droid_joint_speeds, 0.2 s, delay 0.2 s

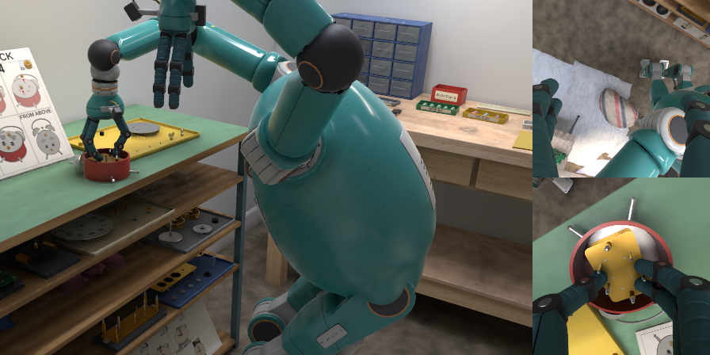R joints 137 50 -93 94 110 -82 27, 519 -47 58, 1 0 -100, 73 68 1, 28, tips 0 -23 145, 12 22 146, -12 22 146. L joints 78 145 -8 107 -31 115 -63, 247 362 328, 0 0 -100, 0 -100 0, 126, tips 0 75 145, 12 -74 147, -12 -74 147. Torso joints 328. Base. Camera 14 1334 559, 8 -93 -36, -99 -11 6

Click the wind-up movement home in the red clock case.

[0.11, 0.02, -0.02, -0.03, 0.11, -0.05, -0.04, 0.45, 0.000, -0.004, 0.001, 0.000, 0.017, -0.001, 0.000, 0.005, 0.000, 0.01, -0.01, -0.02, 0.02, -0.01, -0.01, 0.01, 0.00, 0.000, 0.000, 0.000, 0.000, 0.000, 0.000, 0.000, 0.000, 0.000, 0.006, 0.000, 0.000, 0.00]
